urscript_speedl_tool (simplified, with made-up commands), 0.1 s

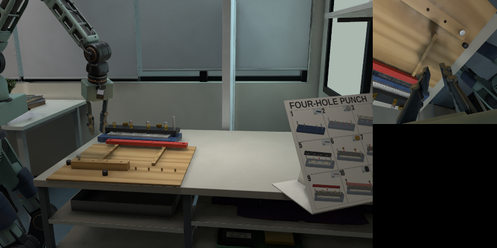R -332 313 1193, -15 96 22, -81 1 -59, 28. Base. Camera 439, -1 25 97, 100 2 0

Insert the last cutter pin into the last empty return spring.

speedl(in_tool([0.137, 0.196, 0.006, 0.00, 0.00, 0.00]), a=5)
rq_move(204)
set_base([0.000, 0.000, 0.00])
